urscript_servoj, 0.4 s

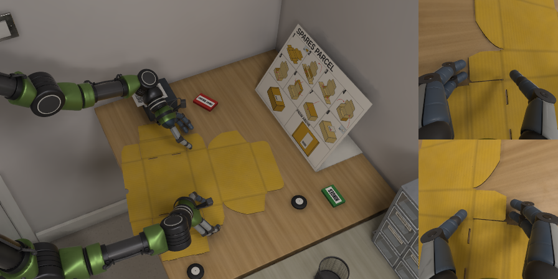R joints 4 12 77 59 -63 63, 672 -149 792, 60 14 -79, -5 -98 -21, 75, tips 0 -47 146, 12 46 147, -12 45 146. L joints 9 37 38 63 -81 36, 736 161 792, 50 -36 -79, -34 -92 20, 76, tips 0 48 146, 12 -46 147, -12 -45 146. Torso joints 616. Base. Camera 356 -854 2121, 26 57 -78, 91 -41 0
servoj([0.0611, 0.2049, 1.3449, 1.0263, -1.0996, 1.0986]) # right
rq_move(102) # right
set_thumb([0.000, -0.047, 0.146]) # right
set_index([0.012, 0.046, 0.147]) # right
set_middle([-0.012, 0.045, 0.146]) # right
servoj([0.1499, 0.6418, 0.6624, 1.1003, -1.4165, 0.6281]) # left
rq_move(101) # left
set_thumb([0.000, 0.048, 0.146]) # left
set_index([0.012, -0.046, 0.147]) # left
set_middle([-0.012, -0.045, 0.146]) # left
set_torso([0.616])
set_base([0.000, 0.000, 0.0000])

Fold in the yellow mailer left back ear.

servoj([0.0486, 0.1756, 1.3844, 1.0244, -1.0967, 1.1223]) # right
rq_move(99) # right
set_middle([-0.012, 0.048, 0.147]) # right
servoj([0.1511, 0.5778, 0.7746, 1.0980, -1.4434, 0.6788]) # left
rq_move(99) # left
set_thumb([0.000, 0.047, 0.146]) # left
set_index([0.012, -0.047, 0.146]) # left
set_middle([-0.012, -0.048, 0.147]) # left
set_torso([0.615])
set_base([0.000, 0.000, -0.0002])
